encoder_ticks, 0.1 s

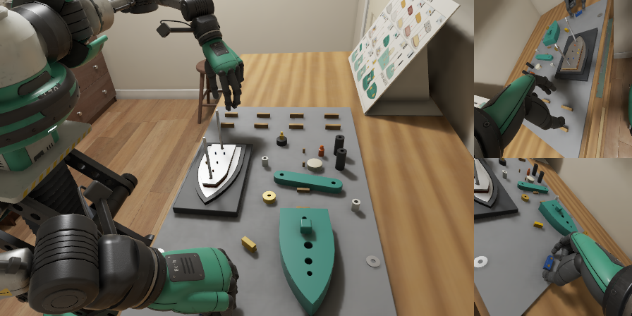R joints 95 80 -97 110 93 -44 0, 499 -281 34, -5 9 -99, 87 50 1, 28, tips 15 17 125, 15 77 126, 6 43 74, -10 41 66, -22 39 60. L joints 104 83 -96 129 91 -53 -1, 424 201 93, 0 0 -100, -68 73 0, 62, tips 15 -8 125, 24 -85 126, 6 -85 126, -10 -41 66, -22 -39 60. Torso joints 229. Base. Camera 615 -492 442, -19 78 -60, 98 18 -9
3134,2957,944,3300,3101,1552,2042,28,15,17,125,15,77,126,6,43,74,-10,41,66,-22,39,60,3235,2988,956,3519,3087,1451,2041,62,15,-8,125,24,-85,126,6,-85,126,-10,-41,66,-22,-39,60,229,0,0,2048

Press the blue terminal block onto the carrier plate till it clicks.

3129,2956,943,3299,3099,1558,2042,28,15,18,125,15,77,126,6,44,74,-10,41,66,-21,39,59,3235,2988,956,3519,3087,1451,2041,62,15,-8,125,24,-85,126,6,-85,126,-10,-41,66,-21,-39,59,229,0,0,2048
